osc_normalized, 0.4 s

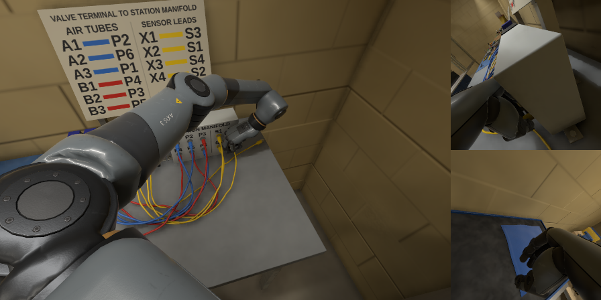R 348 -451 316, -1 1 -100, 3 -100 -1, 23, tips 17 27 123, 25 66 124, 6 66 125, -13 40 67. L 582 337 53, 1 12 -99, 82 -58 -6, 6, tips 16 -37 123, 25 -61 126, 6 -58 125, -14 -43 56. Base. Head 35 48. Camera 115 46 650, 55 38 -74, 57 -82 0

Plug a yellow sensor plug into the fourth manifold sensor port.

[0.000, 0.000, 0.000, 0.000, 0.000, 0.000, 0.53, 0.000, 0.000, 0.000, 0.000, 0.000, 0.000, 0.000, 0.000, 0.000, 0.000, 0.000, 0.000, 0.000, 0.000, 0.000, 0.000, 0.000, 0.000, 0.61, -0.016, 0.200, 0.056, 0.013, -0.135, 0.027, 0.000, -0.119, 0.032, -0.001, -0.001, 0.052, 0.000, 0.000, 0.000, 0.000, 0.000]
